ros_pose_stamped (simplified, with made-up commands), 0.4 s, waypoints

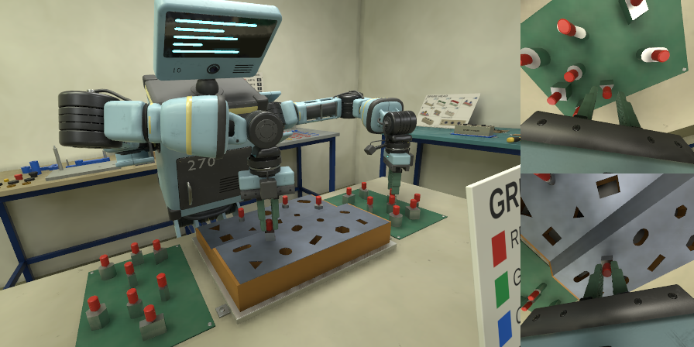R 490 -16 105, 0 1 -100, 37 93 0, 15. L 440 472 58, 0 0 -100, -77 64 0, 34. Base. Camera 945 -258 378, -85 43 -29, 47 88 -7
right_pose: {position: {x: 0.4902, y: -0.0162, z: 0.1045}, orientation: {x: -0.188, y: -0.982, z: -0.003, w: 0.003}}
right_gripper: {position: 0.0152}
left_pose: {position: {x: 0.4398, y: 0.4721, z: 0.0581}, orientation: {x: 0.426, y: -0.905, z: -0.001, w: 0.002}}
left_gripper: {position: 0.0342}
base: {forward: 0.0000, left: 0.0000, turn_left: 0.000}

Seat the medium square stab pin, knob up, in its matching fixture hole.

right_pose: {position: {x: 0.4903, y: -0.0162, z: 0.0940}, orientation: {x: -0.192, y: -0.981, z: -0.003, w: 0.003}}
right_gripper: {position: 0.0111}
left_pose: {position: {x: 0.4396, y: 0.4723, z: 0.0484}, orientation: {x: 0.426, y: -0.905, z: 0.000, w: 0.001}}
base: {forward: 0.0001, left: 0.0000, turn_left: 0.000}
